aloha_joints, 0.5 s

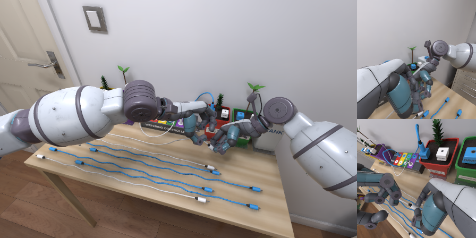R joints 109 42 -67 90 111 -79 50, 734 -60 105, -69 53 -50, 71 35 -61, 0, tips 24 44 132, 27 70 135, 9 55 79. L joints 117 47 -74 115 74 -47 59, 729 -34 186, -9 -57 -82, -92 36 -16, 12, tips 24 -35 133, 26 -82 135, 8 -54 93. Torso joints 286. Base. Camera 334 -27 578, 74 18 -65, 25 -97 2
[2.049, 0.813, -1.291, 2.002, 1.295, -0.816, 1.036, 0.10, 0.024, -0.035, 0.133, 0.026, -0.082, 0.135, 0.008, -0.054, 0.093, 1.902, 0.735, -1.168, 1.564, 1.930, -1.378, 0.872, 0.00, 0.024, 0.044, 0.132, 0.027, 0.070, 0.135, 0.009, 0.055, 0.079, 0.286, 0.000, 0.000, 0.000]

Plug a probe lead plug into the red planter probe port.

[1.982, 0.801, -1.329, 1.986, 1.210, -0.754, 1.042, 0.10, 0.024, -0.036, 0.132, 0.026, -0.082, 0.135, 0.008, -0.054, 0.092, 1.882, 0.726, -1.148, 1.541, 1.990, -1.389, 0.865, 0.00, 0.026, 0.059, 0.125, 0.031, 0.054, 0.126, 0.009, 0.055, 0.079, 0.284, 0.000, 0.000, 0.000]
